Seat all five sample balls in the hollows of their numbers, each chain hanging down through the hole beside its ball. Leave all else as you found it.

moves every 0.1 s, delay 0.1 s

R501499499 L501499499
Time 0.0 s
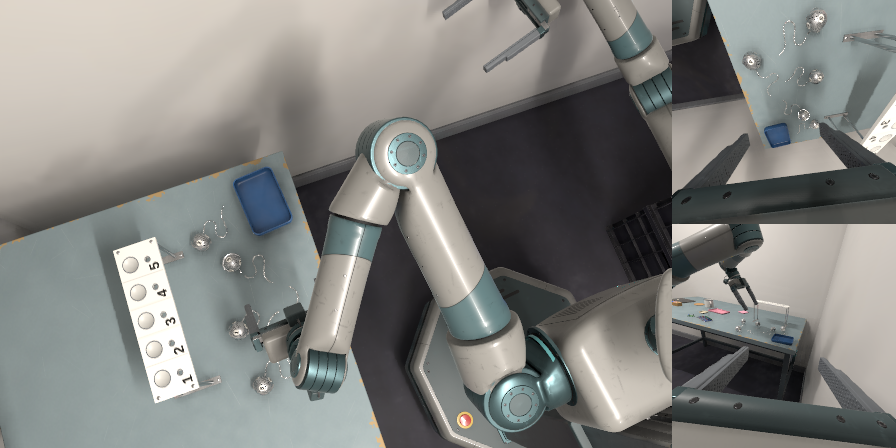C578 R559778401419526447446501584128e666800383 L470791276472584547408491463128e518713320

R501498499 L501498499
R501495499e498495500 L501495499e502498502
R500490499e498490500 L500490499e502493502
R500484499e498484500 L500485499e502487502
R500480498e498480500 L500480499e502483502
R501474499e498475500 L501475499e503478502
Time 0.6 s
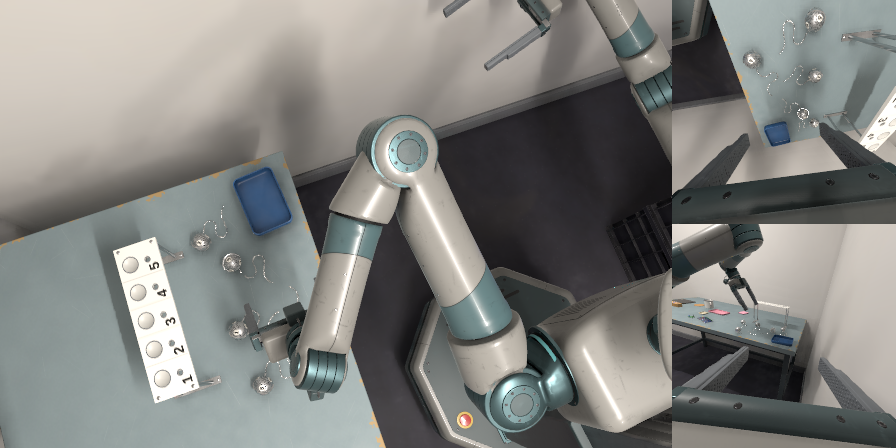C578 R559775401419526447446501584128e666796383 L470788276472584547408491463128e518709320

R501470499e498472501 L501470499e504474502
R501467499e497470501 L501467499e505472502
R501467499e497470501 L501467499e504472502
R501469499e498470501 L501469499e503474502
R500471499e498471500 L501472499e502475502
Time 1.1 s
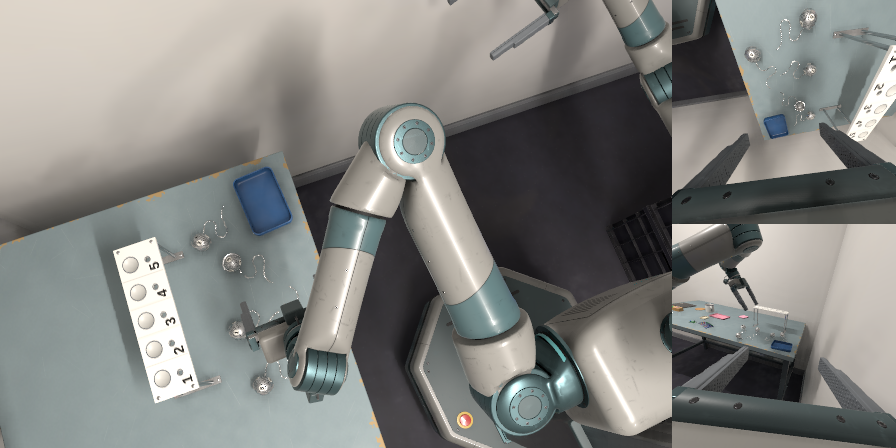C578 R559762401419526447446501584128e666784384 L470775276472584547408491463128e519697320

R500473499e498472500 L500473499e502476502
R500472499e498472500 L500472499e502475502
R501473499e498473500 L500473499e502476502
R501471499e498472500 L501472499e503475502
R501472499e498473500 L501473499e502476502
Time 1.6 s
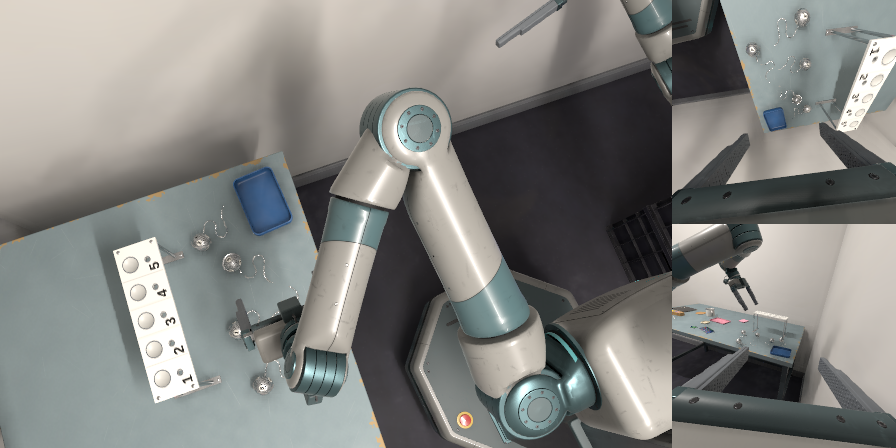C578 R559751401419526447446501584128e666773384 L470764276472584547408491463128e519686320

R501473499e498473500 L501473499e502476503
R501472498e498472500 L501472499e502476503
R501471498e498471500 L501471499e502475502
R501471499e498471500 L501471499e502474502
R501471499e498471500 L501471499e502474502
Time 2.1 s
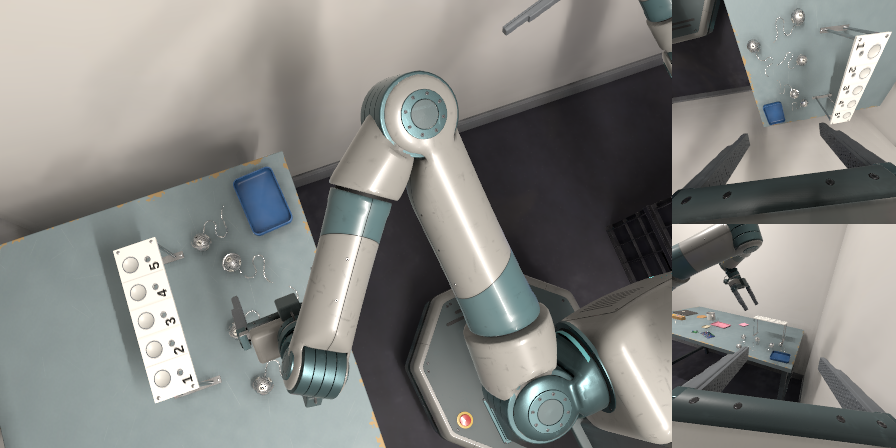C578 R559739401419526447446501584128e666762384 L470753276472584547408491463128e519674320

R501471499e498471500 L501471499e502474502
R500471499e498471500 L500471499e502474502
R500471499e498471500 L500471499e502474502
R500470499e498470501 L500470498e503474502
R501472498e498472500 L501472498e502476502
